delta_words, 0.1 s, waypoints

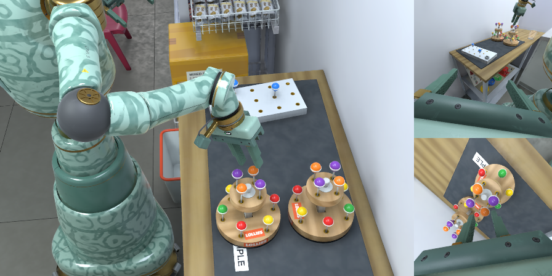R 46 886 747, 32 94 -14, -78 35 51, 36. L -274 896 1390, 71 35 -61, -69 22 -69, 110. Base. Camera 1095, -4 73 68, 100 6 0

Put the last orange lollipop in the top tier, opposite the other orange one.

R left 26 up 35 near 3 tipnear 1 tipleft 6 L right 1 B500500500
